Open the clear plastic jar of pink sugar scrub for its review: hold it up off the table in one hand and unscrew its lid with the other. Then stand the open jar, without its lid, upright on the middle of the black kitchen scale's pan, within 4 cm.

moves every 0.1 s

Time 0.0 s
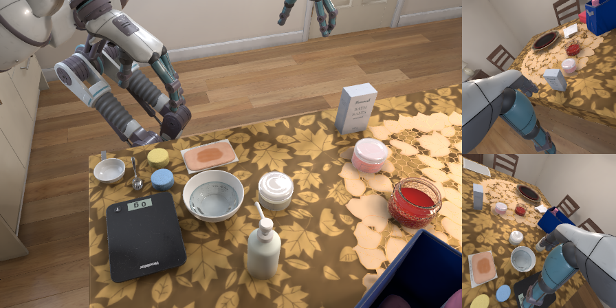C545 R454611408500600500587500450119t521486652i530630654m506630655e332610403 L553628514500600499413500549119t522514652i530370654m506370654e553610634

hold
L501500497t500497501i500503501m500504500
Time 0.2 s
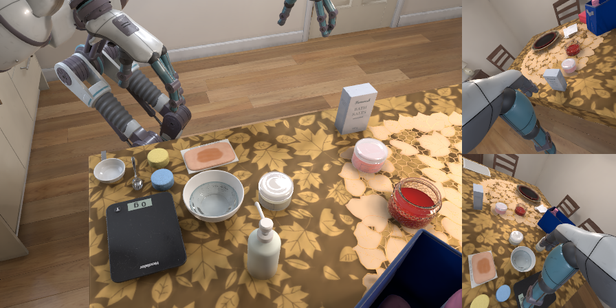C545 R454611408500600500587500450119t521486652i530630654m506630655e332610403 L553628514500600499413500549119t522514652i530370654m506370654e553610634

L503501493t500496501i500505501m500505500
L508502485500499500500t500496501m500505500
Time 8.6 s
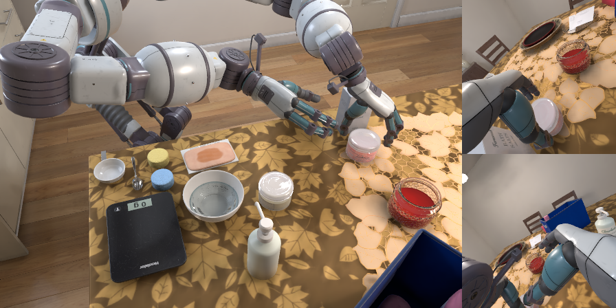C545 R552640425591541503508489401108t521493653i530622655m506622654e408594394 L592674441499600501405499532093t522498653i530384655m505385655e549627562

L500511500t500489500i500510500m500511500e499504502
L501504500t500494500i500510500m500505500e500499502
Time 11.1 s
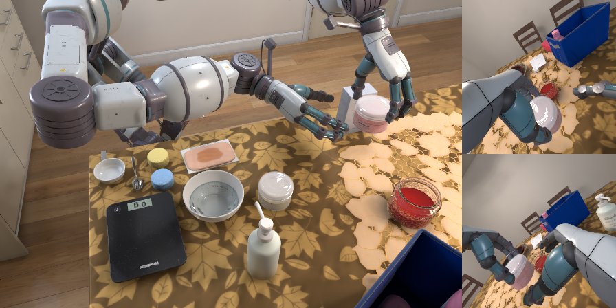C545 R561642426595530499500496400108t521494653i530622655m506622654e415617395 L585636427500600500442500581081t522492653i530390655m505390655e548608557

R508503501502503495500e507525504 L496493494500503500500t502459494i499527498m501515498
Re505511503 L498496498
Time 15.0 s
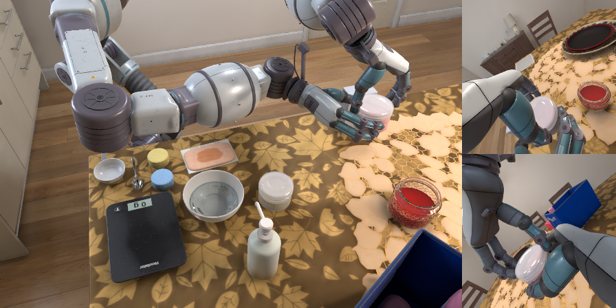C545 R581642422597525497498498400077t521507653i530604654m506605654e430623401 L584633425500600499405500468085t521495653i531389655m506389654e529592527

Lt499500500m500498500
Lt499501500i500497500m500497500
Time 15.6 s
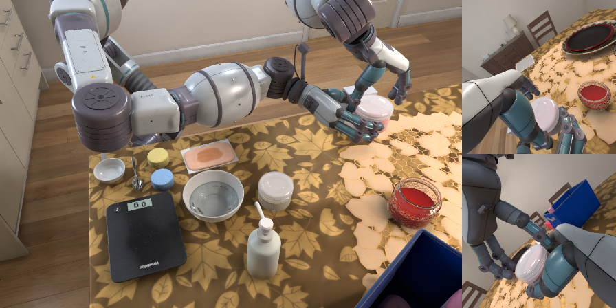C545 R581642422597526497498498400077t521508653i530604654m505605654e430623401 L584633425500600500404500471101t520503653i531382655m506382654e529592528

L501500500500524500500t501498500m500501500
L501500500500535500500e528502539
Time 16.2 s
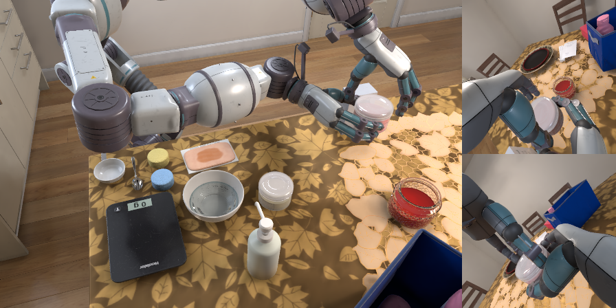C545 R581642422597526497498498400077t521508653i530604654m505605654e430624400 L584632425501600501413500550097t521501653i530383655m506383654e544596550

L500500501499545502500e513512523
L500500500499542501500e507503518
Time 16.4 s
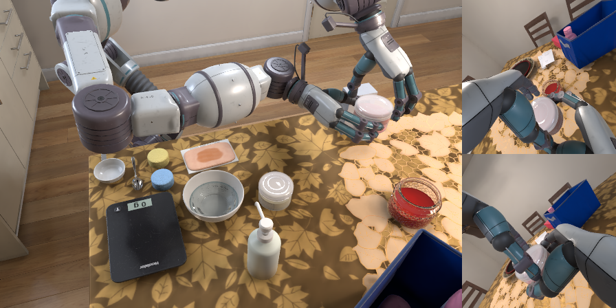C545 R581643422597526497498498400077t521508653i530604654m505605654e430624400 L584633425500600501434499575097t521501653i530383655m506383654e547599555

L500499500499540501500
L500498500499540501500
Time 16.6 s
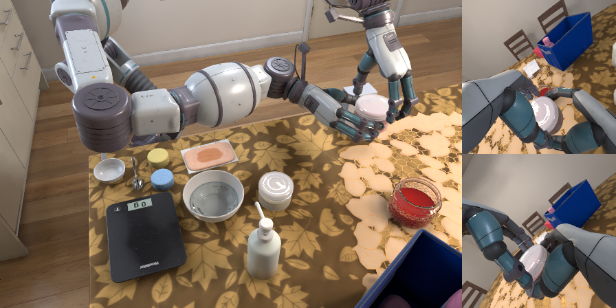C545 R581642422597526497498498400077t521508653i530604654m505605654e430623400 L584632425501600501459500591097t521501653i530383655m506383654e548599557

Rt505542494i499474497m501485498 L500503499499533502500t500496500i500503500m500504500e497513490
L501505499499523501500t500495500i500505500m500505500
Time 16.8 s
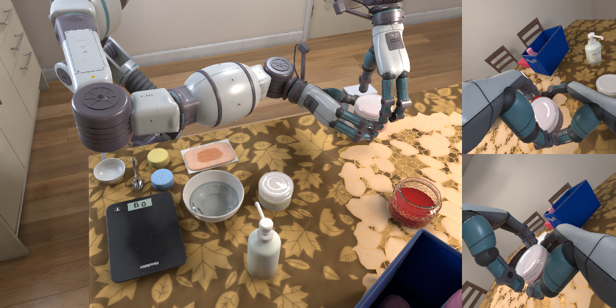C545 R581643422597526497498498400077t521508653i530605654m506605654e430623400 L584632425501600500484500599096t521500653i530384655m506384654e547602555

L500504500500513501500m500505500
Lt500496500i500505500m500505500
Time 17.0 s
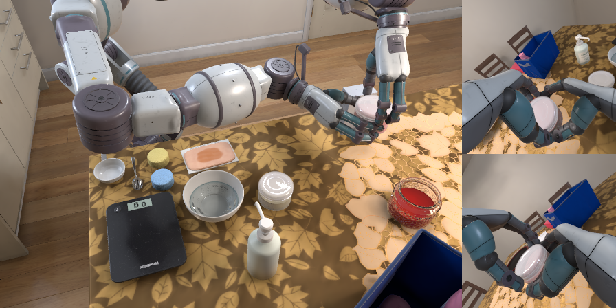C545 R581643422597526497498498400077t522508653i529605654m506605655e430624400 L584634425500600500495500600089t521496653i530387655m506388654e546603554

Lt500496500i500503500m500501500
L499501500t501484500i500511500m500505499
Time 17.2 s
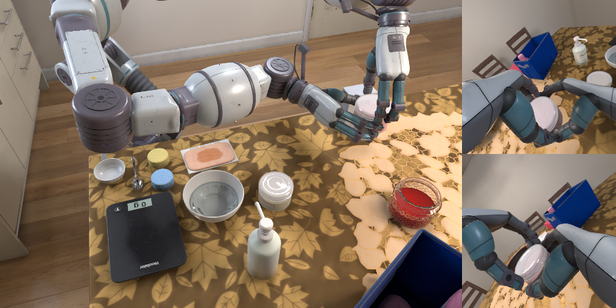C545 R581642422597526497498498400077t523508653i529605654m506605655e430624400 L584633425500600500495500600086t521495653i530388654m506389654e546603553

L500502500500496500500t501473499i500518500m500508499
L500501500500491500500t501472498i500518500m500509499
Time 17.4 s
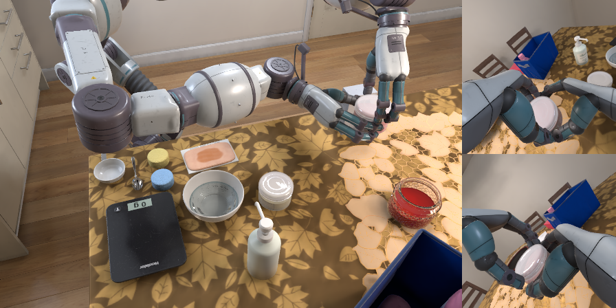C545 R581643422597526497498498400077t523508653i529605655m506605655e430624400 L584634425500600500493500600083t521493653i530389654m506390654e547603554

L500500500500481500500t502476499m500510500
L500499500500470500500t502481499i499514500m500508500
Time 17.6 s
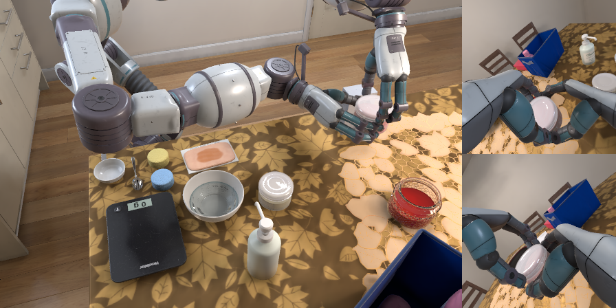C545 R581643422597526497498498400077t523508653i529605655m506605655e430624400 L584633425500600500481500598082t520492653i530390655m506390654e547602556

L499500500500462499500t502486500i499510500m500506500
L499500500500459499500t502488500i499508500m500505500
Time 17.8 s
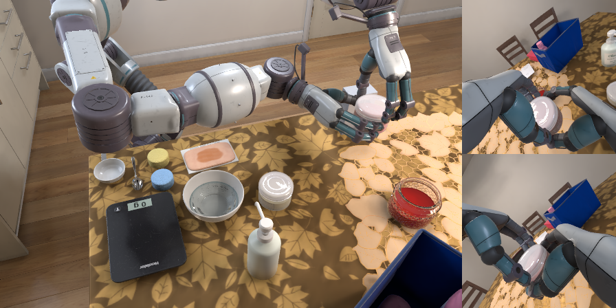C545 R581643422597526498498498400077t522508653i529605655m506605655e430624400 L584633425500600500455500589083t521493653i530390655m506390654e548600557

L500500500500457500500t502491500i500506500m500504500
L500501500500455500500t502492500
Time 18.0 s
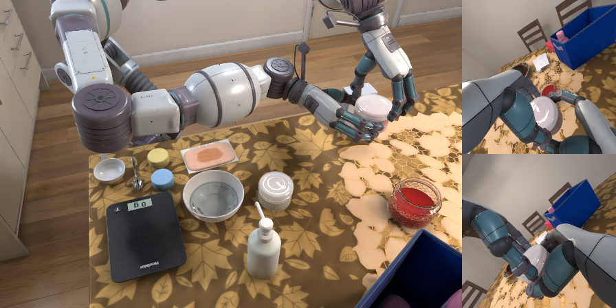C545 R581643422597526498498498400077t522508653i529605655m506605655e430623400 L584633425499600499430500571083t521493653i530390654m506390655e547597556

L499500500501453499500i500505500
Rt503542493 L499500500501453499500t501493501m500503500e479486463
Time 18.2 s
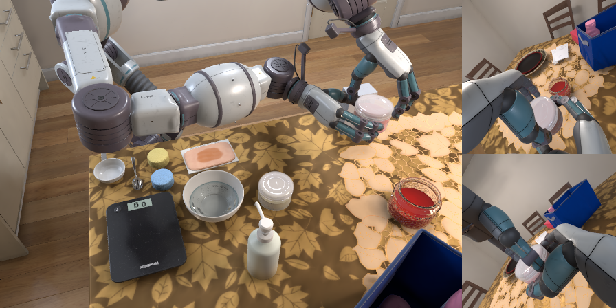C545 R581643422597526497498498400077t522508653i529605655m506605655e430623400 L584633425499600499410500544084t522494653i530390654m506390655e544594550

L499500500501453499500i499504501
L499499500501455499500t501494501
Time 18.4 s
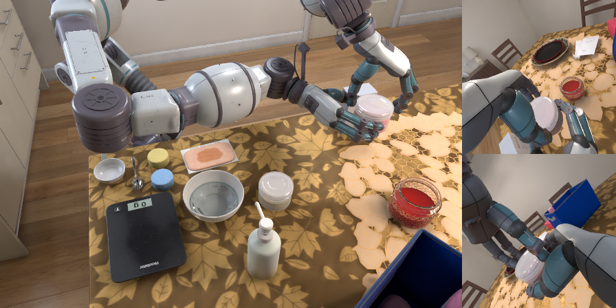C545 R581642422597526497498498400077t521508653i529605655m506605655e430623400 L584633425499600499401499511084t522494654i530390654m506390655e539592542

L499500500501462499500t500496500i500502500m500501500e470496455
L499499500501473499500t500499500i500501500m500501500
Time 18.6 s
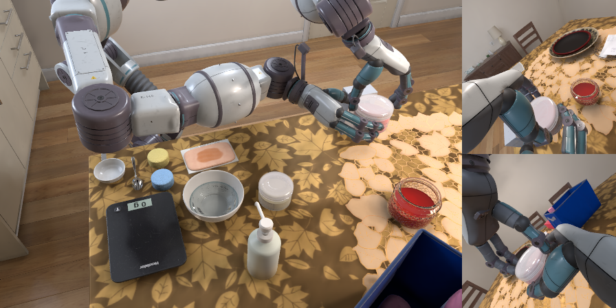C545 R581643422597526497498498400077t521508653i529605655m506605655e430624400 L584633425500600499402499482084t522495654i530390655m506390655e533591533

L499499501502484500500t500500499i500500499m500499500
L500498501501493500500t500501500i500499500
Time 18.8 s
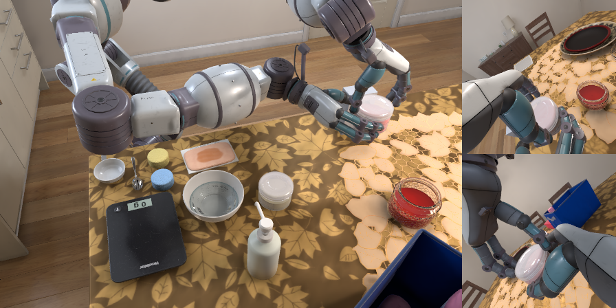C545 R581643422597526497498498400077t521508653i530605655m506605655e430624400 L584633425500600499405500470086t522496653i530389654m506390655e529591528

R500499501 Li500499500m500499500
L500500501t500501500i500498500m500498500
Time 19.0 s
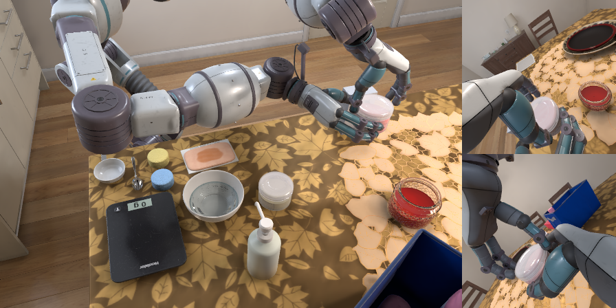C545 R581642422597526497498498400077t521508653i530605655m506605655e430624400 L584633425500600500405500468088t522497653i530388654m506389655e529591527

Lt500503500i500496500m500495500
L499500500t500505500i500495500m500494500
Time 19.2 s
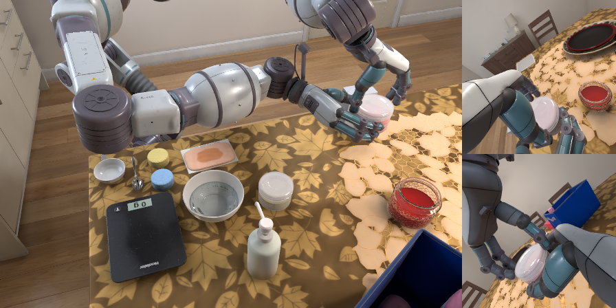C545 R581643422597526497498498400077t521508653i530605655m506605655e430624400 L584633425500600500405500468090t522497653i530387654m506387655e529591527

Lt500504500m500496500
L500498500t500501500
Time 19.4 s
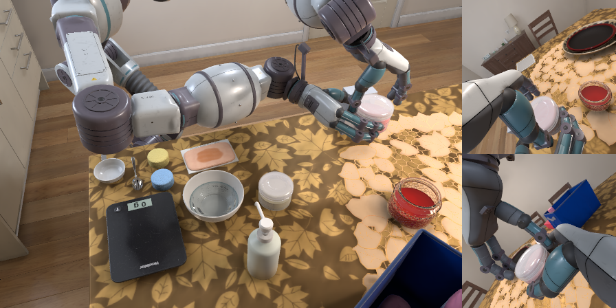C545 R581642422597526497498498400077t521508653i530605655m506605655e430624400 L584633425500600500405500468097t521501653i530383654m506384655e529591527

L500497500500501500500
L500497500500506500500i499500500
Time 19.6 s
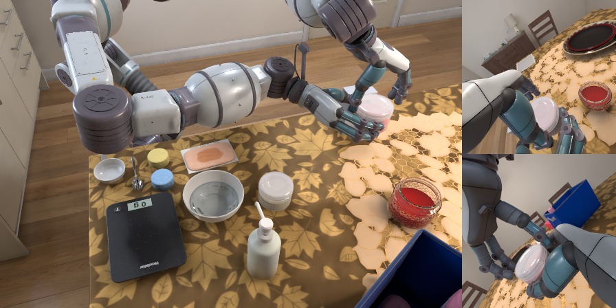C545 R581642422597526497498498400077t521508653i530605655m506605655e430624400 L584633425500600500405500469097t521501653i530383654m506384655e529591527

L500498500500514500500
Rt505541494i499473497m500484497 L500499500500526500500
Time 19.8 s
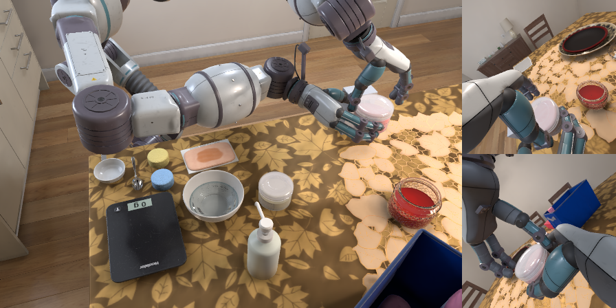C545 R581642422597526497498498400077t521508653i530605655m506605655e430624400 L584632425500600500403500478097t521501653i530383654m506384655e531591531

L500500501500536501500e528500540
L501500502500543501500
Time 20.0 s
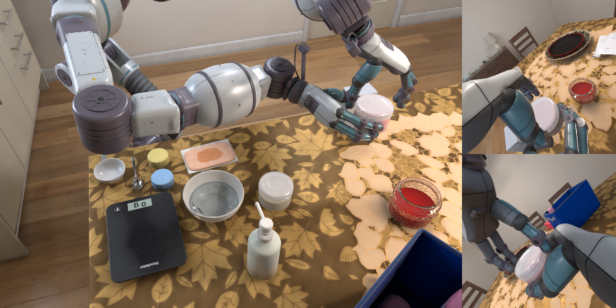C545 R581642422597526497498498400077t523508653i529605655m505605655e430624400 L584632425500600501400500503097t521501653i530383654m506383655e537591538

L500500501500546501500
L499501500499547501500e523514539
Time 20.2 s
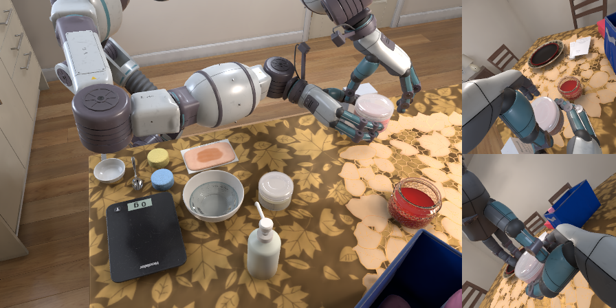C545 R581642422597526497498498400077t523508653i529605655m505605655e430624400 L584632425500600501407500536097t521501653i530383654m506383655e542593547

L500500500499547501500
L501500501499545501500e513513524
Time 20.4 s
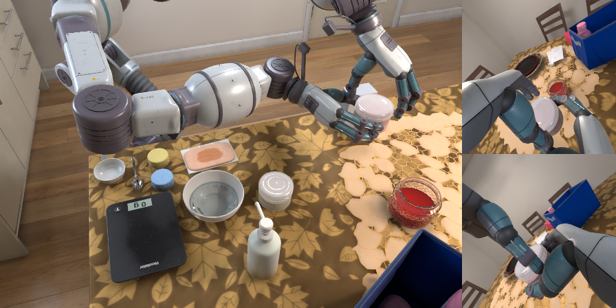C545 R581643422597526497498498400077t523508653i529605655m505605655e430624400 L583632425501600501424500565097t521501653i529383654m506383655e546595554

L501500501499543502500e507506516
R499499499t502542494 L500499500499542502500
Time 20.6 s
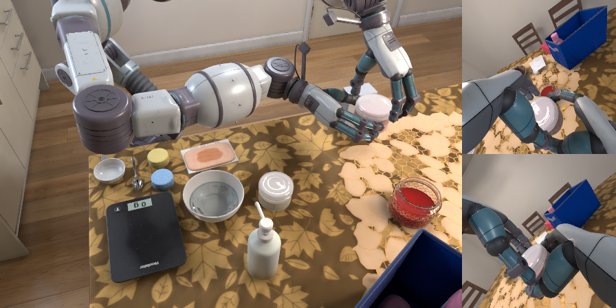C545 R581643422597526497498498400077t523508653i529605655m505605655e430624400 L584632425501600501448499586097t521501653i529383654m506383655e548597557

L499499499499540501500t500499500i500502500m500501500
L500504499499531501500t500495500i500505500m500504500e497514491
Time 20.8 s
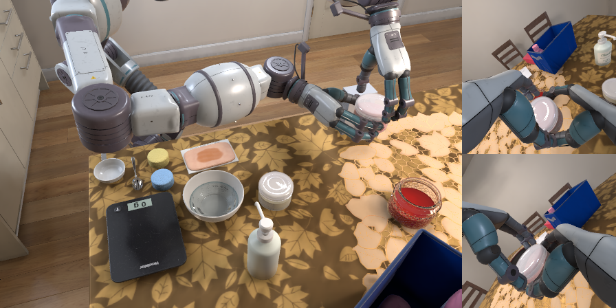C545 R581642422597526497498498400077t522508653i529605655m505605655e430624400 L583632425501600500476500597097t521501653i529384654m506384655e547600556

L501504499500520501500t500495500i500506500m500505500
R500499501 L500503501500510501500t500495500i500506500m500505500
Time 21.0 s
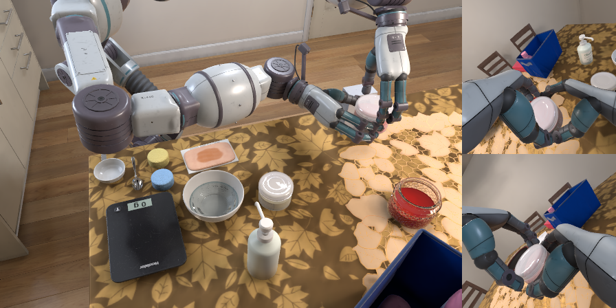C545 R581643422597526497498498400077t522508653i529605655m505605655e430624400 L584633425500600500492500600090t522497653i529387654m506387655e547601554

L499500501500504500500t500498500i500502500m500500499
Lt500489501i500507501m500502500
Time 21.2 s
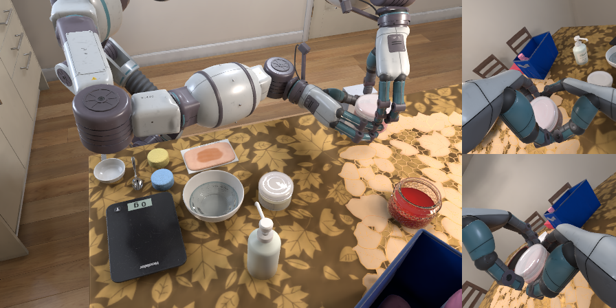C545 R581643422597526497498498400077t522508653i529605655m505605655e430624400 L584633425500600500495500600087t522496653i529388654m506389654e546602554

Lt500480500i500513501m500505500
L500500500500495500500t501475499i500517500m500507500
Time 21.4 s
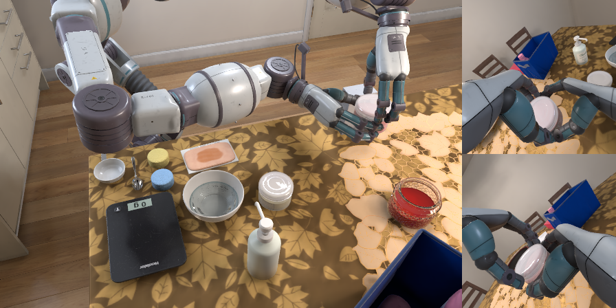C545 R581643422597526497497498400077t522508653i529605655m505605655e430624400 L584633425500600500495500600084t522493654i529389655m506389654e546602554

L499500500500489500500t501478499
Rt501541494 L499499500500479500500t502478499i500517500m500508500
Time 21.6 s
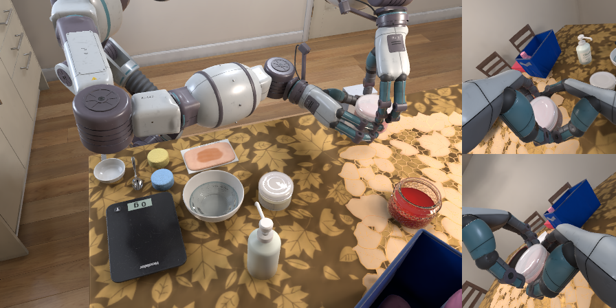C545 R581643422597526497498498400077t522508653i529605655m505605655e430624400 L584633425500600500488500599082t521492654i530390655m506390655e547601555

L500499500500468500500t502481499i500515499m500507499
R499499500 L500500500500461500500t502482500i499514500m500506500
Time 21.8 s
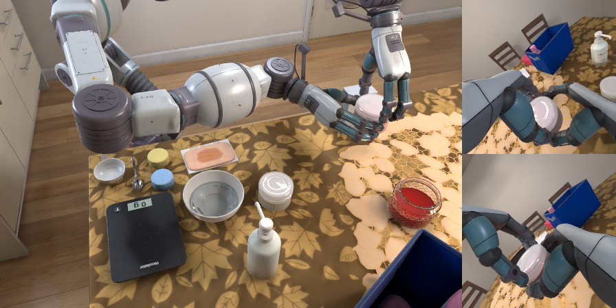C545 R581642422597526497498498400077t522508653i529605655m505605655e430624400 L584633425500600500466500594082t520493654i530390655m506390655e548599557

L499500500500458500500t502483500i499512500m500505500
L499500500500456499500t503485500i499510500m500503500
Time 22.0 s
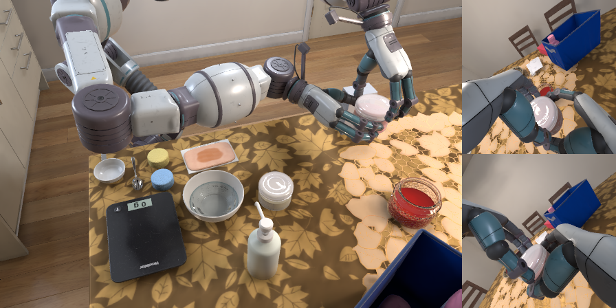C545 R581643422597526498498498400077t521508653i529605655m505605655e430624400 L584633425499600500439499580083t520493654i530390655m506390655e547596557

L500500500500455499500t503487500
L500499500500453499500e483484468
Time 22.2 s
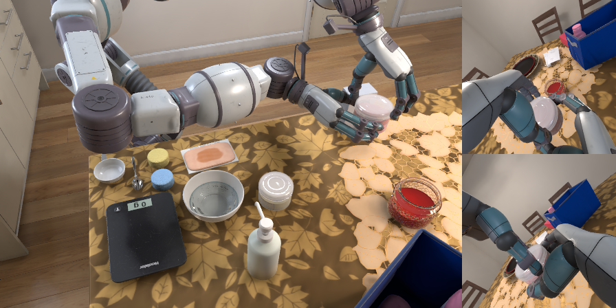C545 R581643422597526498498498400077t520508653i529605655m505605655e430624400 L584633425499600499417500556083t521493654i530390655m506390655e545593553

L500499500501453499500
L500499500501454499500t501487500i499510500e473489456
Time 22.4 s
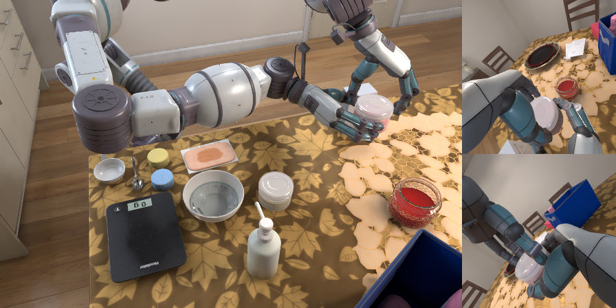C545 R581643422597526497498498400077t520508653i529605655m505605655e430624400 L584633425499600499403499524083t522494654i530390655m506390655e541590546

L499499500501456499500
L499498500501463499500t500493500i500505500m500501500
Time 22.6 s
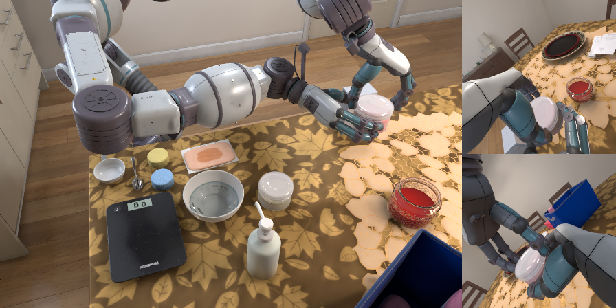C545 R581643422597526497498498400077t520508653i529605655m505605655e430624400 L584633425499600499400499492083t522494654i530390654m506390655e535589537

L499498500502475499500t500499500i501500500m500500501
L499498501502486499500t500501500i500499500m500499500
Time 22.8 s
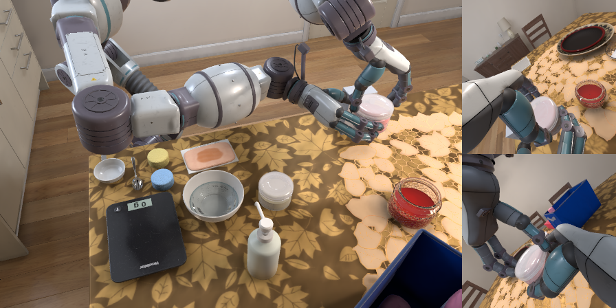C545 R581642422597526497498498400077t520508653i529605655m505605655e430624400 L584633425499600499404499473085t522495653i530390654m506390655e530589529

hold
Rt505542494m501484497 L500498501t500501500i499499500m500499499
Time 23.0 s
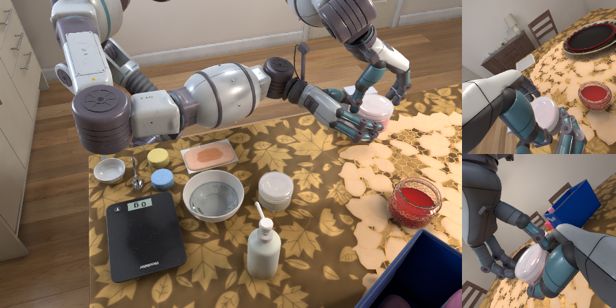C545 R581642422597526497498498400077t520508653i529605655m505605655e430624400 L584633425500600500405500468087t522496653i530389654m506389655e528589527

L500497500m500498500
L500497500500503500500t500505500i500495500m500495500
